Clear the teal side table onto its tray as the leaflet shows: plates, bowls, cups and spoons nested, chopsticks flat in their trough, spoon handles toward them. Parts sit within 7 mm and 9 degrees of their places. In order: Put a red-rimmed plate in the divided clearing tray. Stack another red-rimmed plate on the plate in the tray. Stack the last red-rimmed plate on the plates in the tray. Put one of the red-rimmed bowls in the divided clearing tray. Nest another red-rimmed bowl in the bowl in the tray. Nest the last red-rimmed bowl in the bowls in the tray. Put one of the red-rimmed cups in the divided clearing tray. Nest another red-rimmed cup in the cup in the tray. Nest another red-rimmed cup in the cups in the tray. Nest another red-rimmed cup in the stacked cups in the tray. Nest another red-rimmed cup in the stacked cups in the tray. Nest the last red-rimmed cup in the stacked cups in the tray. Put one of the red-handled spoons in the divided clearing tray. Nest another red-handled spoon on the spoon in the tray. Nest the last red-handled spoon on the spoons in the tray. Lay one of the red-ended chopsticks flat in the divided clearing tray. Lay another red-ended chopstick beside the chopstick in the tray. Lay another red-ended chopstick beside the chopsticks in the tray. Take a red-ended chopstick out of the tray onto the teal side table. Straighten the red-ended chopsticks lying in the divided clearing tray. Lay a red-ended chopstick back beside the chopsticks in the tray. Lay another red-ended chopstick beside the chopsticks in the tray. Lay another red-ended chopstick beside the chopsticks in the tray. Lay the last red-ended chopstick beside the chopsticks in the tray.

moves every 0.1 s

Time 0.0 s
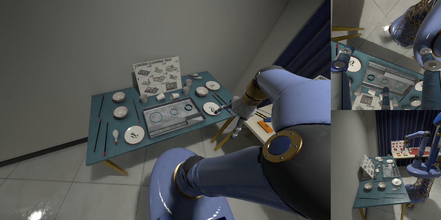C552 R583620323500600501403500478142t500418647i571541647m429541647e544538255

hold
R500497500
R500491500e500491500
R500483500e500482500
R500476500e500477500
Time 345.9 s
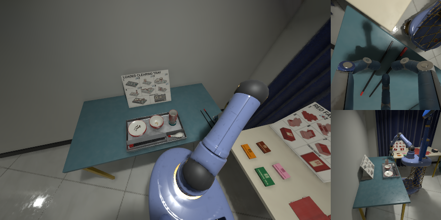C552 R610696366500600500404500473026t500479633i518511633m482510633e578573322

hold
R497501512
R493503525500499500500e492511515
R490506536
R489509540
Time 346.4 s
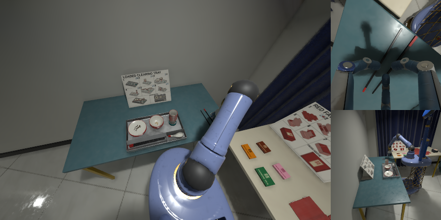C552 R607697377500600500404500472026t500479633i518511633m482510633e576577327

R489515540500499500500
R490520536
R493523523501499499500
R496524511501499499500
R499520504
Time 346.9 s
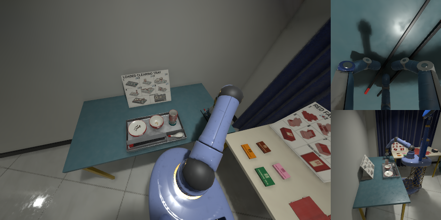C552 R603708390500600499404500470026t500479633i518511633m482510633e574591337

R500515501
R500508499
hold
R500502499
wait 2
R500498499
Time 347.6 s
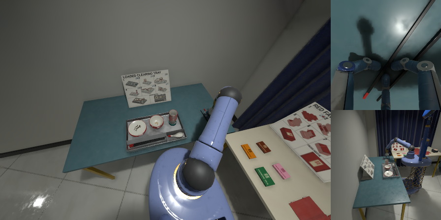C552 R603711390500600500404500470026t500479632i518511632m482510632e574593337

R500495499t500503500i498499500m502499500
R500495500t500506500i496497500m504498500
Rm504498500
Rt500504500i496497500m504498500
Rt500504500i496498500m504498500
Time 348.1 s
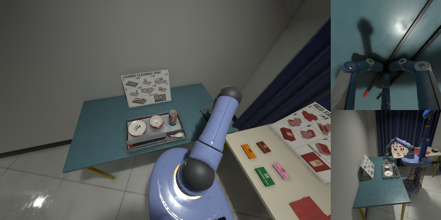C552 R603709390500600500404500470016t500485633i514508632m486508633e574592337

Rt500504500i496498500m504498500
Rt500504500i496498500m504498500
Rt500504500i496498500m504498500
Rt500499500i496497500m500499500
Rt500499499i495497499
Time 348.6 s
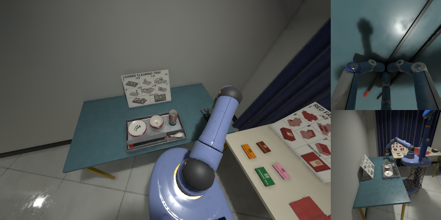C552 R603709390500600500404500470007t500489634i509506633m490507633e574592337

Rt500502498i499498498m502498498
Rm502499499
R500499500t500503499i502500499
R500497500m500499500
R500495500i501499500
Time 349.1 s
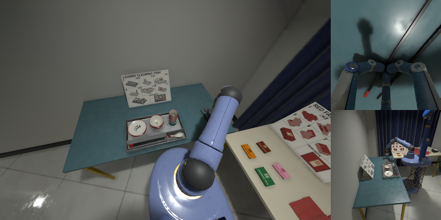C552 R603709390500600500404500470006t500488633i509506632m491506632e574592337

R500495500m500498499
R500495500
hold
hold
hold
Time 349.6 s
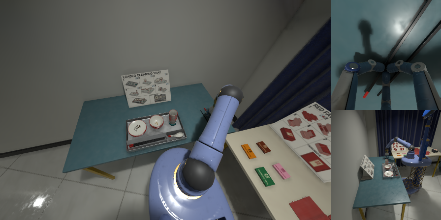C552 R603707390500600500404500470007t500488633i509506632m491506632e574591336

R499489499
R496476498
R487463494500497500500
R478456491500493500500
R468454487500488501500
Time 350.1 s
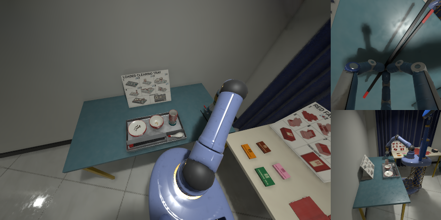C552 R598693387501600501406501466007t500488633i509506632m491506632e570578332

R460457483499484501500
R454463480499483501500e474460478
R450468479499483501500
R448473478499483501500
R447476478499482501500
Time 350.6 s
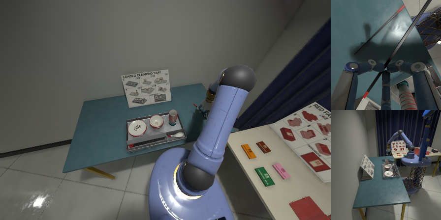C552 R574675377500600501420501440007t500488633i509506632m491506632e557557319

R445480477499482501500
R443483476499483501500
R443486476499483502500
R443488477499482502500
R443491476499482501500
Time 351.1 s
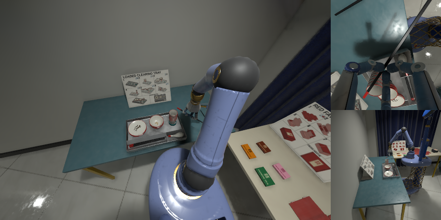C552 R548667366499600501440500420007t500488633i509506632m491506632e545546307

R442494476499483501500
R442496475499483501500
R442498475499483501500
R442501476499482501500
R442504476499482501500
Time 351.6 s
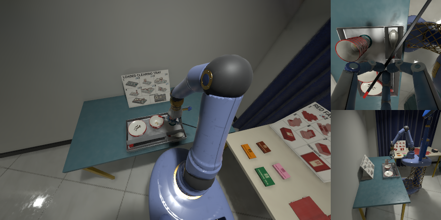C552 R518664352499600500468500405007t500488633i509506632m491506632e535542300

R443507476499483501500
R443510476500483502500
R443515476500482502500
R445519477499483501500
R447524478499483501500e468514521
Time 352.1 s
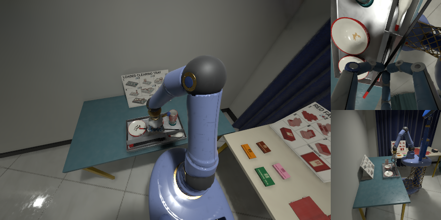C552 R488670340499600500500500400007t500488633i509506632m491506632e524545305

R451530479500484501500
R458536481500487501500
R466539486500492501500
R480535492500496501500
R491527496
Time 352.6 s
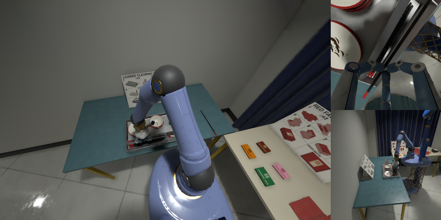C552 R465689330499600498522498403007t500488633i509506632m491506632e505557316

R498514499
hold
R500500500
hold
R500501500
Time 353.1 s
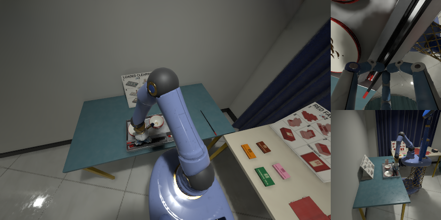C552 R464693329498600498522499403007t500488633i509506632m491506632e502559317

R501507501
R502514501
R501518501
R500518500
R500514500501499500500
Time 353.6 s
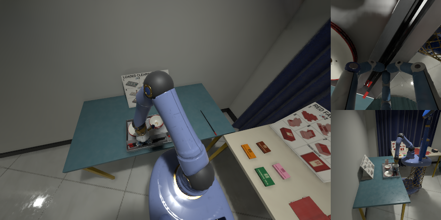C552 R465700330498600498522499403007t500488633i509506632m491506632e498564320

R500510500
R501506500
hold
hold
hold
hold
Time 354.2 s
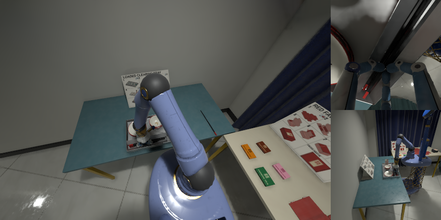C552 R465703330498600499523500403007t500488633i509506632m491506632e495565320

R501500500500500499500
hold
hold
hold
Ri500499500m501499500
Rt500500499i501500500m499500500
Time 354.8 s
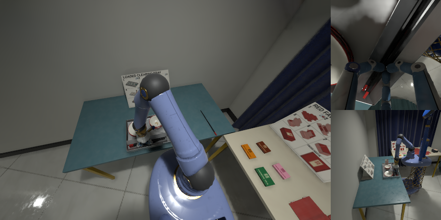C552 R465703330499600499523499403007t500488633i509506632m491506632e495565320

Rt500498499i503501500m497501500
hold
Rt500497500
hold
R500500501
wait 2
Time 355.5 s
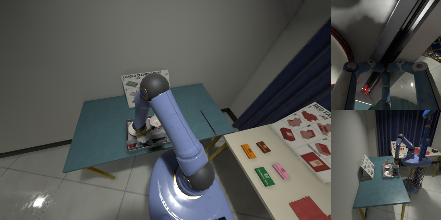C552 R465703330499600499523500403011t500487632i512507632m488507632e495565320

R501491501t500497501
R503481502t500494501i503501500m497501500
R510471505499502500500t500492500i506504500m494503500
R519465509499504500500t500495500
R532465515500510500500
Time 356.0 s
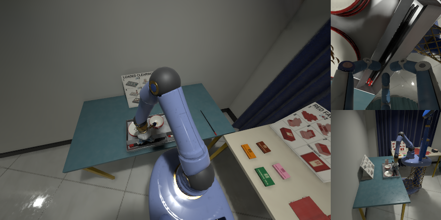C552 R469692332499600499520500402023t500479633i516510632m484509632e505558317

R543468519500516500500
R549473522499519499500i501500500
R551479523499520499500e533486488
R553484522500520499500
R555487521500520500500
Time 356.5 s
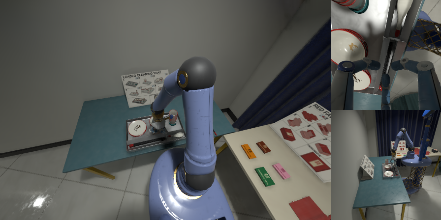C552 R495678344499600500487500401026t500479633i518511632m482510632e525548311

R556490520500520500500
R556492520500519499500
R557493518500519499500
R557495517500519499500
R558497516500520499500
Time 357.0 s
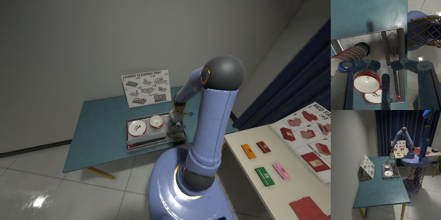C552 R525674354498600500453499412026t500479633i518510632m482510632e539546308

R558499515500520499500
R559501514500519499500
R559503512500519499500
R558505511500519499500
R559507510500520499500
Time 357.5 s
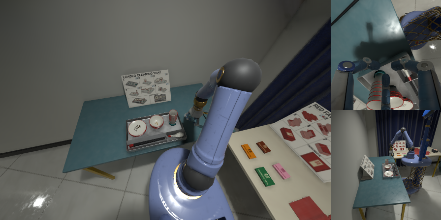C552 R553675361499600500427499431026t500479633i518510632m482510632e551549311

R559510508500520498500e519513512
R558512507500519498500e520515513
R556516506500519499500e523518514
R555520504500519499500
R550526503501515499500
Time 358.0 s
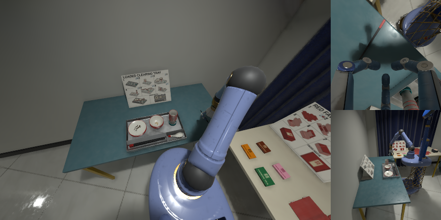C552 R583682365499600499408499461026t500479633i518510632m482510632e564559318

R542530502501510499500
R528528501
R513522501
R503513500
hold
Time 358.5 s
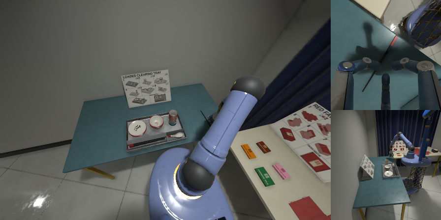C552 R599695366499600500404499473026t500479633i518510632m482510632e573569322

R500500500
hold
R499500502
R496503512
R493507523
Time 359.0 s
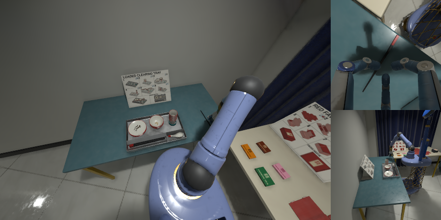C552 R599695366500600500404500473026t500479633i518510632m482510632e573570324

R491516529
R491525528500499499500
R494528519
R497526509
R499521502
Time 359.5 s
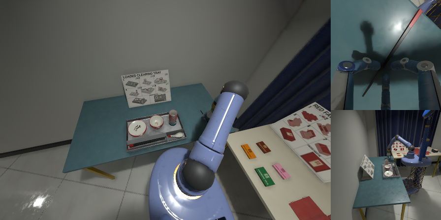C552 R595706378500600499404500472026t500479633i518510632m482510632e572582333

R500515500
R500508499
hold
Rm499501501
Ri501500501
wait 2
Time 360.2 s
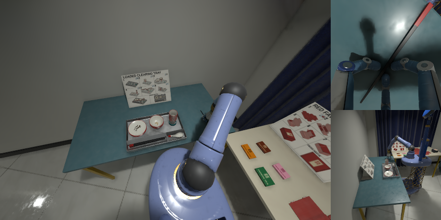C552 R595711379500600500404500472025t500479632i518510632m482510632e573585334

R499498500t500500501m499501502
R499495500t500503501i499499501m501500501
R500495500t500505500i496498500m504498500
Rt500505500i495498500m505497500
Rt500505500i495497500m505497500
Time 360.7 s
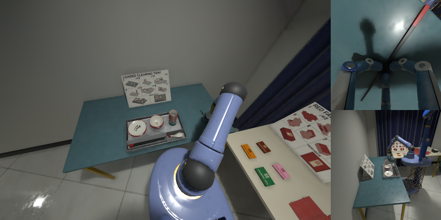C552 R595710379500600500404500472017t500484633i515509633m485508633e572584334

Rt500504500i495497500m505497500
Rt500504500i495497500m505497500
Rt500504500i495497500m505497500
Rt500505500i495497500m505497500
Rt500500499i495497499m501500499
